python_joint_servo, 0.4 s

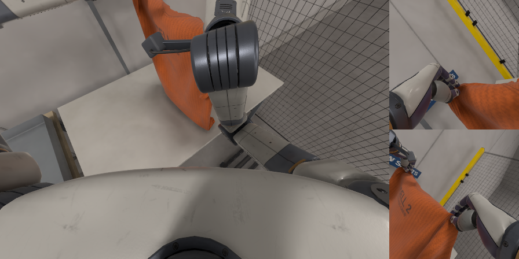R joints 48 -11 -41 136 -39 -115 17, 473 -47 1338, 69 -8 -72, 72 -9 69, 0, tips 14 45 121, 18 59 126, 3 58 126, -12 51 122, -28 53 109. L joints 110 44 -106 89 32 -31 76, 762 188 1337, 67 -15 -73, -71 16 -69, 0, tips 15 -36 124, 22 -51 126, 2 -50 126, -12 -48 122, -28 -49 109. Torso joints 822. Base. Head 0 63. Camera 113 0 1513, 45 0 -89, 0 -100 0
right.servo_j([0.831, -0.201, -0.716, 2.382, -0.679, -2.005, 0.303])
right.gripper.move(0.000)
right.move_thumb(0.014, 0.045, 0.121)
right.move_index(0.018, 0.059, 0.126)
right.move_middle(0.003, 0.058, 0.126)
right.move_ring(-0.012, 0.051, 0.122)
right.move_little(-0.028, 0.053, 0.109)
left.servo_j([1.928, 0.775, -1.847, 1.555, 0.553, -0.546, 1.320])
left.gripper.move(0.000)
left.move_thumb(0.015, -0.036, 0.124)
left.move_index(0.022, -0.051, 0.126)
left.move_middle(0.002, -0.050, 0.126)
left.move_ring(-0.012, -0.048, 0.122)
left.move_little(-0.028, -0.049, 0.109)
torso.move(0.822)
base.move(0.000, 0.000, 0.000)
head.move(0.001, 1.101)

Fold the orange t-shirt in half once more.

right.servo_j([0.758, -0.169, -0.783, 2.394, -0.699, -2.009, 0.360])
right.move_thumb(0.019, 0.070, 0.108)
right.move_index(0.020, 0.038, 0.117)
right.move_middle(0.004, 0.047, 0.121)
left.servo_j([1.903, 0.801, -1.875, 1.586, 0.527, -0.541, 1.347])
left.move_thumb(0.019, -0.072, 0.106)
left.move_index(0.018, -0.028, 0.115)
left.move_middle(0.005, -0.039, 0.119)
left.move_ring(-0.012, -0.047, 0.121)
torso.move(0.821)
head.move(0.000, 1.098)
